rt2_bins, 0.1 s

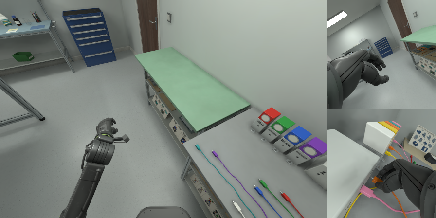R 20 -802 905, 13 -23 -96, -87 -49 0, 7, tips 13 29 104, 20 49 105, 5 49 105, -8 36 47, -18 35 43. L 465 229 1016, 52 -2 -86, -76 -47 -45, 21, tips 12 -22 104, 20 -56 105, 5 -57 105, -8 -34 55, -18 -33 50. Base. Head 0 48. Camera 130 -3 1512, 67 0 -74, 0 -100 0

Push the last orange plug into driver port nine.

0 128 128 129 128 128 129 255 128 128 128 128 128 128 128 128 128 128 128 128 128 128 128 128 128 128 128 128 128 187 128 128 128 128 128 128 128 128 128 128 128 128 128 128 128 128 128 128 128 128
